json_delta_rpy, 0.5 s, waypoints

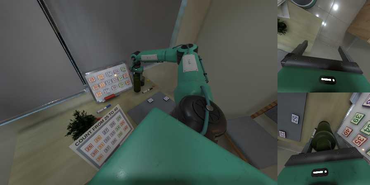R 581 -607 955, 0 -1 -100, 94 33 0, 72. L 504 496 1304, 0 0 -100, 0 100 0, 110. Base. Head -50 45. Camera 107 -63 1488, 45 -54 -71, -77 -64 0

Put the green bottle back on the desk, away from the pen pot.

{"right": {"position": {"x": -25.0, "y": 49.7, "z": -23.7}, "rotation": {"roll": -0.1, "pitch": 0.1, "yaw": 14.3}, "grip": 0.50}, "left": {"position": {"x": 0.2, "y": 0.3, "z": -0.3}, "rotation": {"roll": 0.0, "pitch": -0.1, "yaw": 0.0}}}
